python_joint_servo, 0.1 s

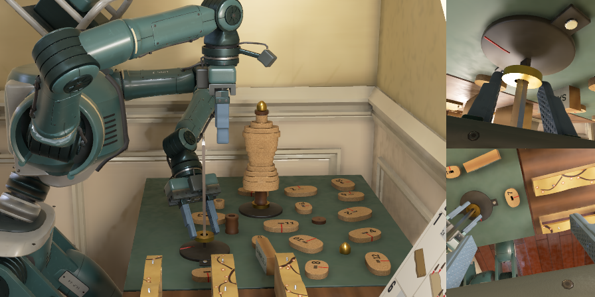R joints -17 126 42 104 -51 98 -144, 369 -308 317, 0 0 -100, 0 -100 0, 110. L joints 95 8 -110 117 -131 45 -118, 335 -145 49, 24 -59 -77, 93 38 0, 42. Torso joints 272. Base. Camera 324 -1604 644, 4 96 -27, 100 -4 0
right.servo_j([-0.299, 2.206, 0.733, 1.823, -0.889, 1.716, -2.508])
right.gripper.move(0.110)
left.servo_j([1.663, 0.133, -1.915, 2.046, -2.290, 0.789, -2.054])
left.gripper.move(0.042)
torso.move(0.272)
base.move(0.000, 0.000, 0.000)

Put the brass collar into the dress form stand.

left.servo_j([1.621, 0.128, -1.937, 2.033, -2.346, 0.789, -2.039])
left.gripper.move(0.039)
